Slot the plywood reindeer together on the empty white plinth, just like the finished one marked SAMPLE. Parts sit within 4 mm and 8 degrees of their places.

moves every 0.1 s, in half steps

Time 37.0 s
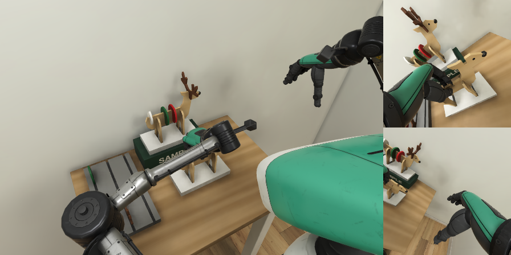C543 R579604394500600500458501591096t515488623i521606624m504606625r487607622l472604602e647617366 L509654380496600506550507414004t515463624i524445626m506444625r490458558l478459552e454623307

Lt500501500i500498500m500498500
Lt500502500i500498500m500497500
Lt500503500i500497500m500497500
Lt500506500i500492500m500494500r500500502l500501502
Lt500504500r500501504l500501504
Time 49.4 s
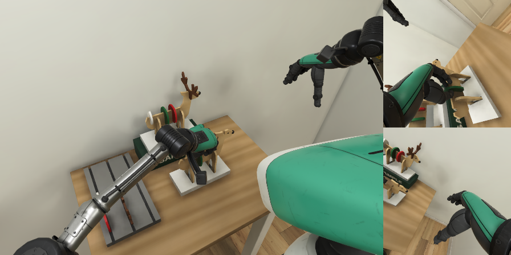C543 R579604394500600500458501591096t515488623i521606624m504606625r487607622l472604602e647617366 L509648376489592539416512447016t515469625i524438625m506438626r490459564l479460558e440622284

L497476498r500500502
L484466489
L464466475l501501501
L441480455502500501500
L425498443502500504500
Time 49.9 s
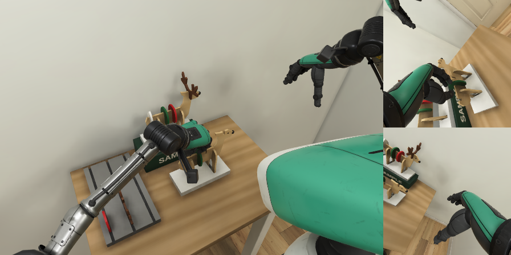C543 R579604394500600499458501591096t515488623i521606624m504606625r487607622l472604602e647617366 L502641371488591539416512448016t515469625i524438625m506438626r490459566l479461559e437620276

L418512439505500506500
L418518439507502507500
L420520440508502510500
L420522440508502510500
L420524440508500510500
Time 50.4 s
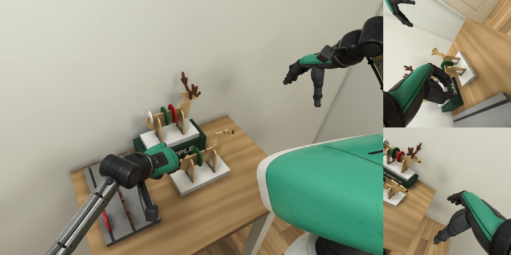C543 R579604394500600499458501591096t515488623i521606624m504606625r487607622l472604602e647617366 L479645354482587546414509449016t515469625i524438625m506438626r490459566l479461559e435619246

L420526440508500510500
L420526443508502510500
L420528443507502507500i500499500m500499500e536480413
L421530441507502507500
L424528445508502510500
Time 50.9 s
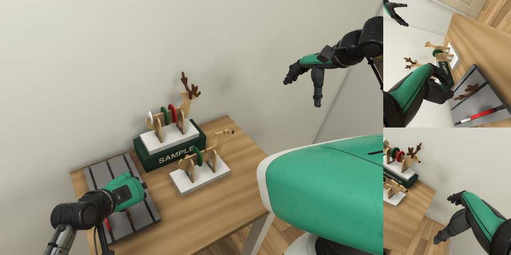C543 R579604394500600499458501591096t515488623i521606624m504606625r487607622l472604602e647617366 L458652339475581553413506451016t515469625i524438625m506437626r490459566l479461559e445613220

L434530452508502510500
L450526460508502510500
L468520476504500508500
L483514486504500505500
L493510495
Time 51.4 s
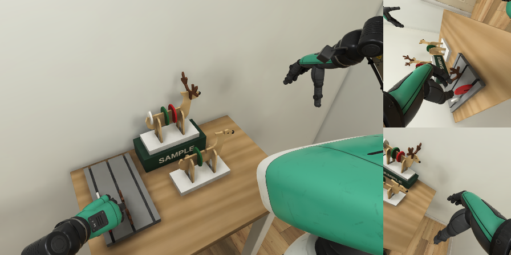C543 R579604394500600500458501591096t515488623i521606624m504606625r487607622l472604602e647617366 L446659330470576558412502452017t515469625i524437625m506437626r490459566l479461559e451611210

L498502499
hold
hold
L498508499
L497518498497502501500
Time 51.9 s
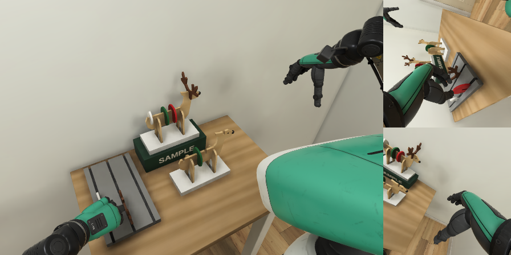C543 R579604394500600500458501591096t515488623i521606624m504606625r487607622l472604602e647617366 L445660329470575558412502452017t515469625i524437625m506437626r490459566l479461559e451611210

L497524498
L498524499
L500522500
L502518501t500495499i500503500m500504499
L500512500t500493499i500505500m500506499
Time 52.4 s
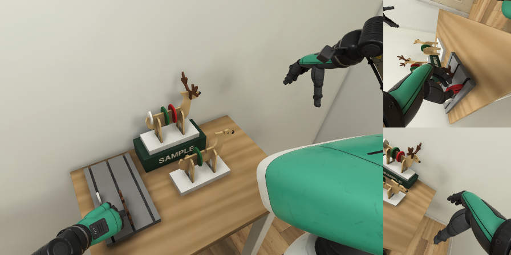C543 R579604394500600500458501591096t515488623i521606624m504606625r487607622l472604602e647617366 L445666329470576558412501453013t515467625i524439625m506439625r490459566l479461559e450612212

L500508500i500505500m500506500
Lt500496500i500505500m500505500
Lt500497500i500505500m500505500
Lt500502500i499506500m500500499
Li499506500m500499500
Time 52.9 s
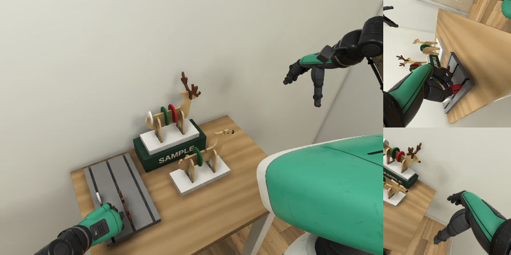C543 R579604394500600500458501591096t515488623i521606624m504606625r487607622l472604602e647617366 L445667329470576558412501453005t515464625i524446626m506444625r490459566l479461559e450612212

Lt500494498i499502499m500502499r500500499
Lt501489497i499501498m500504499r500500497l500500498
hold
Lt501492498i499503499r500500497l501500497
L500498500m500504498r500500497
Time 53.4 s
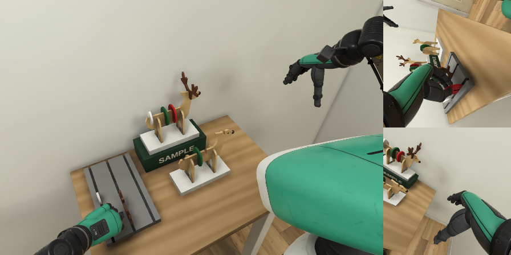C543 R579604394500600500458501591096t515488623i521606624m504606625r487607622l472604602e647617366 L445667329470576558412501453003t515462624i524445626m507444625r490460563l479461557e450612212

L500490500l501499497
L500476500i499504498r500500497
L505454503
L513434509r500500497l500500498
L531422522
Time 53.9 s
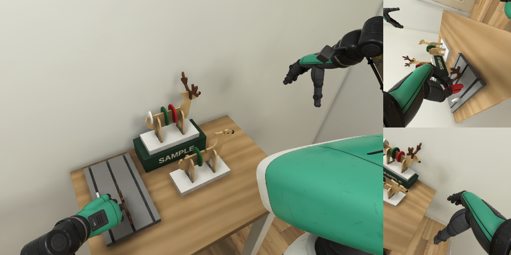C543 R579604394500600500458501591096t515488623i521606624m504606625r487607622l472604602e647617366 L447655331470576558412501452002t515462624i523445625m507445625r491460559l479460554e451611211

L551420535
L566430545i500503499r499499499l500499499
L576440552
L584450555
L587456557503500499500r500498499
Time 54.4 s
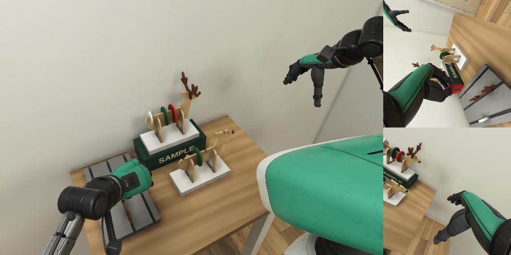C543 R579604394500600500458501591096t515488623i521606624m504606625r487607622l472604602e647617366 L466639344470576557412501453002t515462624i524445625m507445625r490459558l479459552e442613224

L589462558
L589466558e467522615
L589470558e477514622
L591474558
L593478559
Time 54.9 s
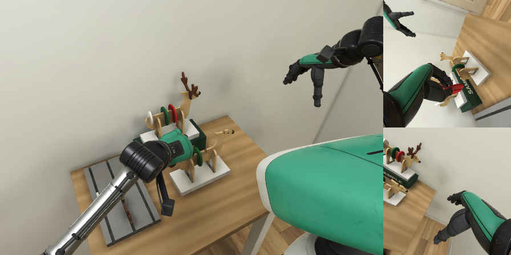C543 R579604394500600500458501591096t515488623i521606624m504606625r487607622l472604602e647617366 L490631360470576558412502453002t515462624i524445625m507445625r490457557l479459552e434618256

L592482561
L592488561
L589496558503500499500e533492610
L575512549
L557528537
